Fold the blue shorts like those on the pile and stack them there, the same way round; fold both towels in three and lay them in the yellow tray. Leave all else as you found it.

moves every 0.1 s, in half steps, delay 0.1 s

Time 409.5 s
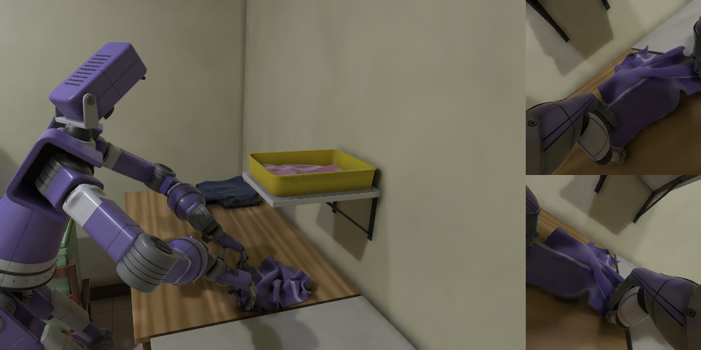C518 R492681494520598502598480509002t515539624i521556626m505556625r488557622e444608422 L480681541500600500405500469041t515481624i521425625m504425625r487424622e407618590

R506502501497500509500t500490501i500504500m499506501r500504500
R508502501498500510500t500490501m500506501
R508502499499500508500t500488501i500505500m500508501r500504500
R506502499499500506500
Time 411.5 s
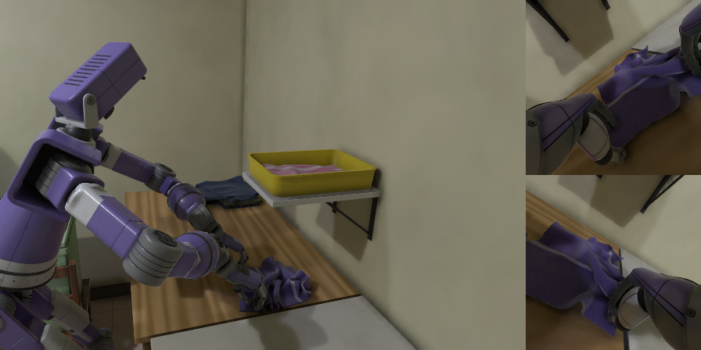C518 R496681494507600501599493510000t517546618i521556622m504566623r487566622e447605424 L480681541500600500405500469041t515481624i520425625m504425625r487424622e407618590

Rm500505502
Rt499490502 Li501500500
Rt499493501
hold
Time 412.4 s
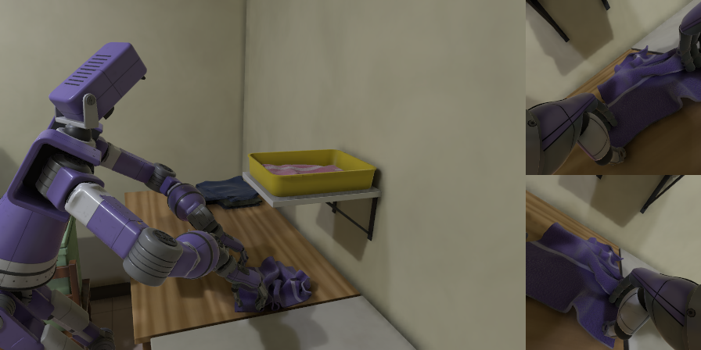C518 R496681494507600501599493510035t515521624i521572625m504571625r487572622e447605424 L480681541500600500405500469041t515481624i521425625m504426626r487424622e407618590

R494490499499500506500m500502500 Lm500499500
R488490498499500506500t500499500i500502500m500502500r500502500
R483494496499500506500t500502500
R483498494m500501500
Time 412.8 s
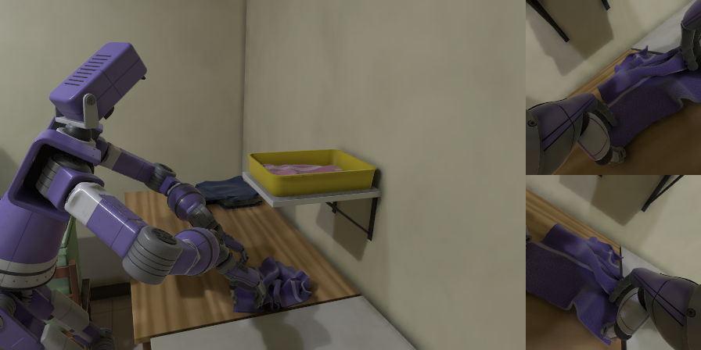C518 R493679494503600500599497510041t515517625i521574626m504574625r487574622e447604423 L480681541500600500405500469041t515481624i521426625m504425625r487424622e407618590

R485504496501500504500
R488508498
R492508499
R496506499 Lm501499500
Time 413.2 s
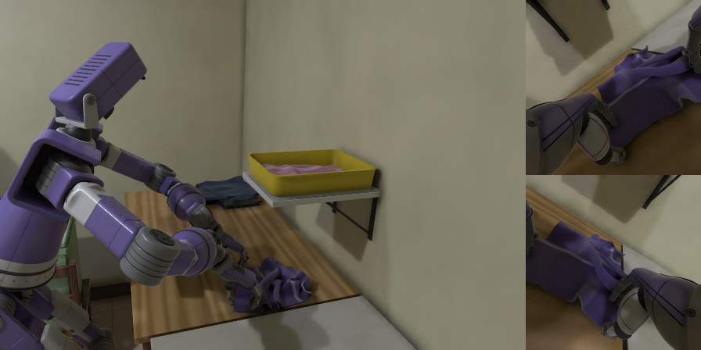C518 R490680493501600500599499510040t515519625i521574626m504574625r487575622e446604422 L480681541500600500405500469041t515481624i521425625m504425625r487424622e407618590

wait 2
Li499500500m500499500
hold
R500502500
R500504500
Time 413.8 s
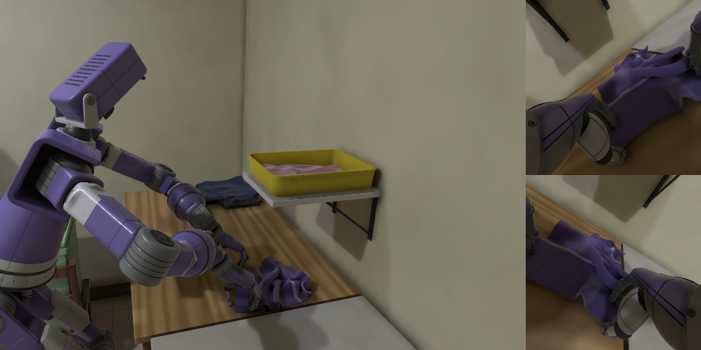C518 R490680493501600500599499510040t515519625i521574626m504574625r487575622e446604422 L480681541500600500405500469041t515481624i521425625m504425625r487424622e407618590

R500506500 L500504500
R500506500 Li500499500
R500506500
R500506500 L500506500
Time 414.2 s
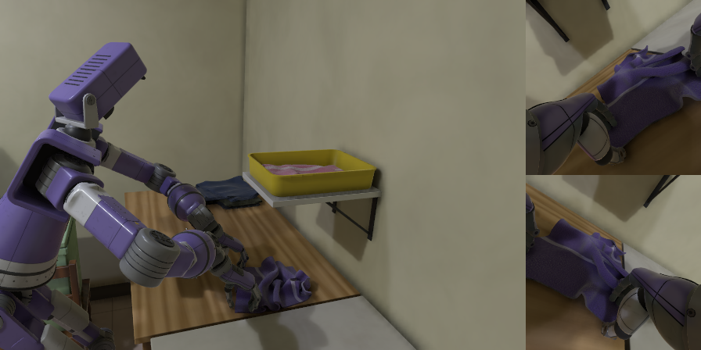C518 R490681493501600500599499510040t515519625i521574625m504574625r487575622e446604422 L480681541500600500405500469041t515481624i521425625m504425625r487424622e407618590

R500508500
R500506500i500501500m500501500 L500504500i501499501
hold
Lm499500501
hold
Rm500502501
Ri500502500
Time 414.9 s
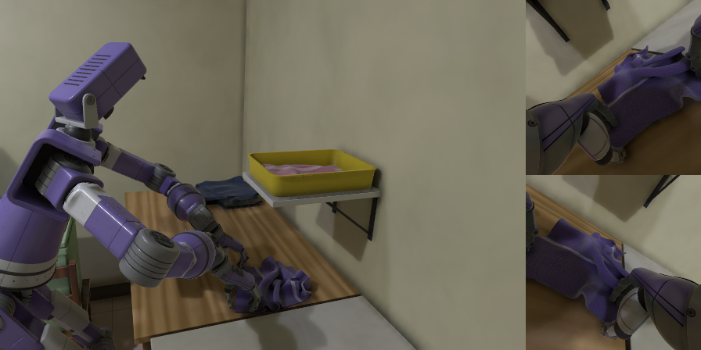C518 R490682493501600500599499510040t515519625i521574625m504574625r487575622e446605422 L480681541501600500405501469041t515481624i521426626m504425626r487424622e407619590

Rt500503499i501500500m500501501r500497500 Li500501500m500501500r500504500
R502506500t501511498i500495499m500498500r500494500 Lt500493499i500505499m501503499r500508500
Rt500505499i500497500m500497500r500496500 L502504502t500499500i500503500m500502500r500502500
R502506502t500504500m500499500r500497500 Lt500496500i500504500m500504500r500502500
Rt502519495i500489498m500494499r500498500 L502504502t501487497i500508498m500504499r500503500
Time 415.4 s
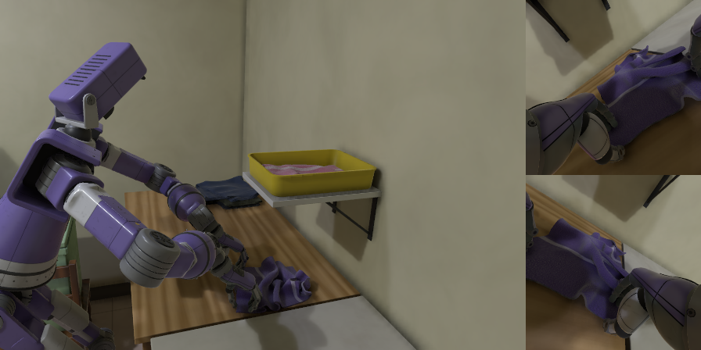C518 R491682493501600500599499510031t515526624i521571625m504572625r487570622e446605422 L480681541501600500405501469035t515478624i521428625m504428625r487429622e407619590

R500506500t504535486i499480494m500490497r500497500 Lt503469490i499518495m500509497
R502506500t505539481i499476492m501487496r500497500 L502504500t505458481i499526491m501513496r500505500
Rt503526486i499482493m501489497r500495500 L502504500t504468485m501511497r500504500
R502504500i500482493m500491498r500495500 L504502499i500518494m500509498r500505500
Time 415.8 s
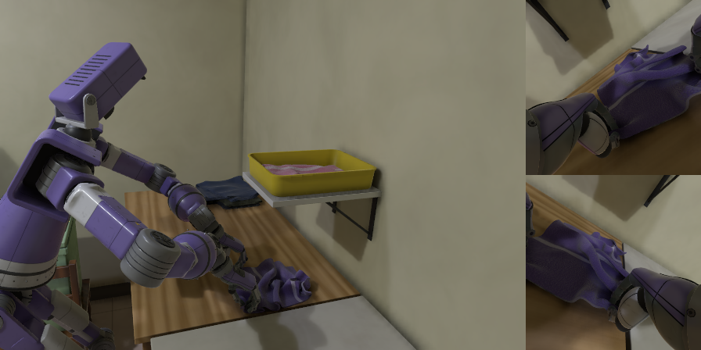C518 R491682493501600500599499510001t517546618i520561623m504563622r487567622e446605423 L480682541500600500405500469001t517455618i520440622m504439622r487434622e407619590

Rt503523487i500481493m500491498r500496500 L504502501t503476487i499520493m500507499r500506500
R504506501t503524486i500479492m500490497r500496500 L504504501t503475486i499522492m500507499r500506500
Rt503525486i499478492m500490497r500497500 Lt503474485i499523491m500507498r500506500
Rt503526485m500490497r500497500 L502506502t504473484i499524490m500507498
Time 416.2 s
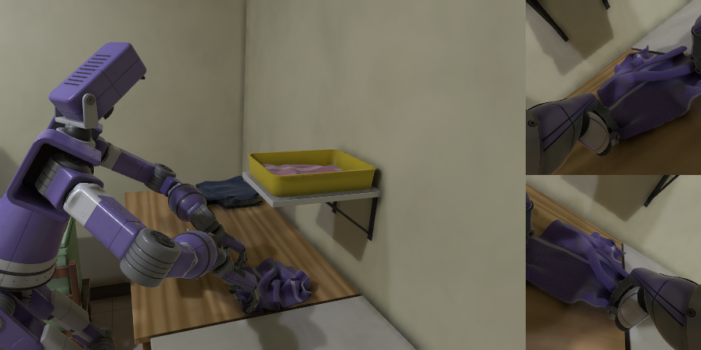C518 R492682493501600500599499510000t518546619i521561624m504561623r487561622e446605423 L481682541500600500405500469000t518455620i523440624m504444622r487441622e408618589

R502506502i498477491m501490496r500497500 L504506501t503471483i497525489m500508497r500504499
R504506499t503528483i498476490m501490496r500497500 Li500526489
Rm501490496r500497500 Lt503470482m501508497r500503500
R504506499i498476490 L502506502t503469481i498527488m501508497
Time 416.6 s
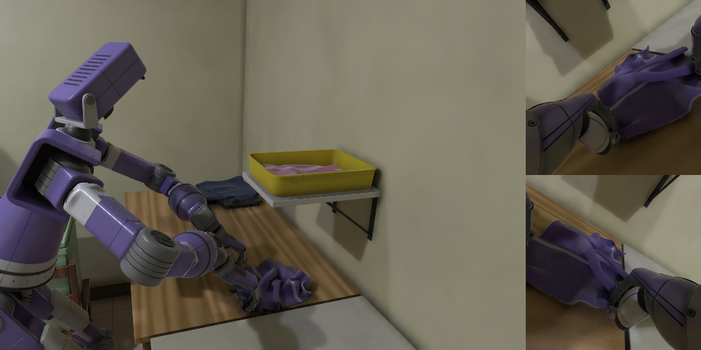C518 R492682493501600500599499510000t519546620i524560625m504557623r487557622e446605423 L481682541501600500405500470000t517455620i521441625m504446622r487445621e408618589

Rt502528483m501491497r500498500 L503506504m501508497r500502500
Rt502529483i493477490 Li499528487r500502500
Rt503529482i495476489m501491496r500498500 Lt504468480i499528487m500508496
Rt503530481i494475488m500490495r500498500 Lt504467480m500509496
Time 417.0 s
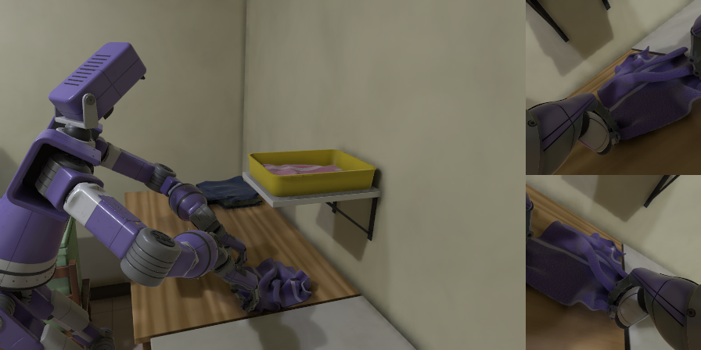C518 R492682493501600500599499510000t518547620i525559625m504556624r487555622e446605423 L482682541501600500405500469000t518456621i521441625m505447623r487448622e408618589

Lr500501500
Ri497474488 L500506502r500501500
Rm502490496 Lt504466479i498529486
R500502498 L500502502r500501500
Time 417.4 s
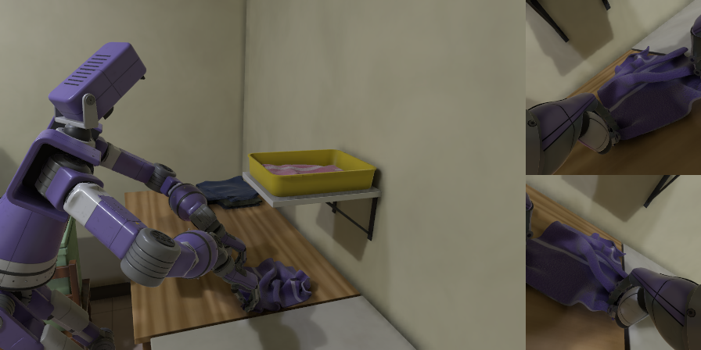C518 R492682493501600501599499510000t517548620i523560625m503555623r487553622e446605423 L482681541501600500405500469000t517455621i521441626m504448623r487449622e408618589

R499490496498498502500i497473488 L498488500
R497474494498496502500t504530481r500499500 L494472499r500501500
R493454495498494502500i497473487m501490495 L490454498m501510495
R487442496500494500500t504531480m501489495 L482444501t504466478
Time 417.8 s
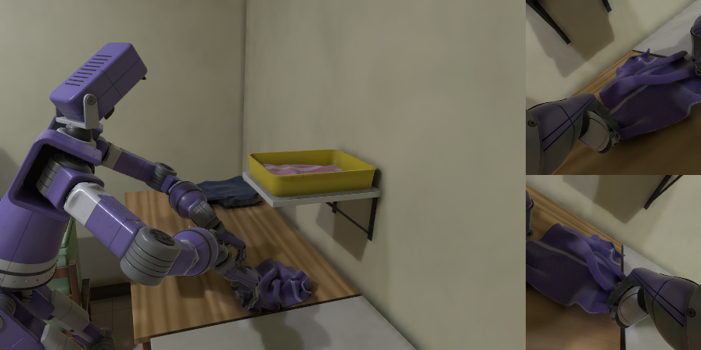C518 R492678492500600500599500512000t517547620i523559626m504555624r487553622e446604422 L481678541500600500405500469000t518455621i522441626m503447623r487450622e408617590

R482440499500492500500i496472487r500499500 L472442502502500500500e498474525
R478440501500490498500 L464442501502498498500i497530485r500501500e496474527
R476442504500490498500t504532480 L460440504502498498500
R475444506502490498500 L461444508502498498500
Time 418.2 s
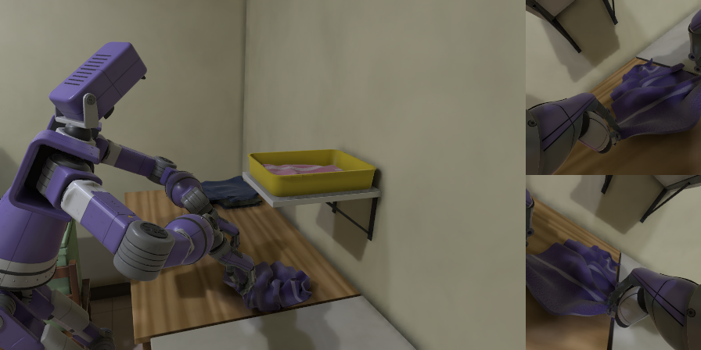C518 R488665492501600500598499518000t517547621i523559626m505555624r487552622e445598417 L475666541502600501405502469000t518455621i522441626m503449623r487450622e407613595

R479440507502492498500i496472486m500488494r500499500 L465438511t503465478
R481440511502492498500t504532479i496471486e499474492 L468440513502498498500
R484438515499492496500e504474497 L472436516
R483438519499494496500e506480499 L475438520502498498500i497531485
